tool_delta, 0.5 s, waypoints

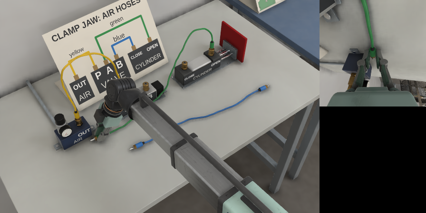R -237 1076 809, -41 91 -6, 45 14 -88, 14. Base. Camera 1097, -2 76 65, 100 3 0

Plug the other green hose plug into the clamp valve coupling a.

R500563444516507472486 B500500500
